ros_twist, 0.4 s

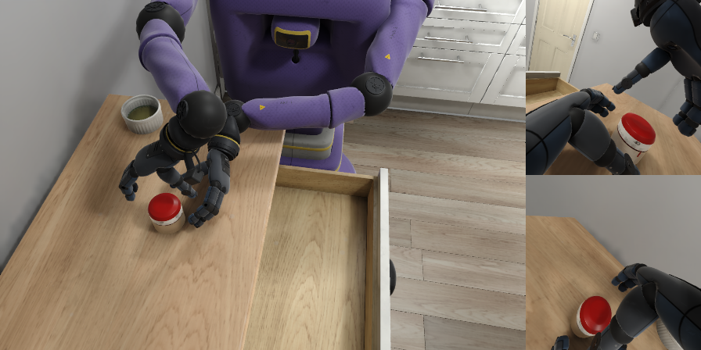R 680 -187 977, 2 0 -100, 11 -99 1, 83, tips 17 -18 101, 26 92 107, 7 92 107. L 655 -154 920, 62 -67 -41, -75 -66 -4, 83, tips 17 11 104, 26 -91 107, 7 -91 107. Camera 1070 81 1575, -60 -12 -79, -17 99 -2

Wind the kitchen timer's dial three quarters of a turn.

right_twist: {linear: {x: -0.056, y: -0.008, z: 0.105}, angular: {x: 0.08, y: -0.35, z: 0.36}}
right_gripper: {position: 0.083}
right_thumb: {thumb_x: -0.001, thumb_y: 0.013, thumb_z: 0.006}
right_index: {index_x: 0.000, index_y: 0.000, index_z: 0.000}
right_middle: {middle_x: 0.000, middle_y: 0.000, middle_z: 0.000}
left_twist: {linear: {x: -0.082, y: 0.089, z: 0.077}, angular: {x: 0.00, y: 0.00, z: 0.00}}
left_gripper: {position: 0.083}
left_thumb: {thumb_x: 0.000, thumb_y: 0.000, thumb_z: 0.000}
left_index: {index_x: 0.000, index_y: -0.005, index_z: -0.001}
left_middle: {middle_x: 0.000, middle_y: 0.000, middle_z: 0.000}
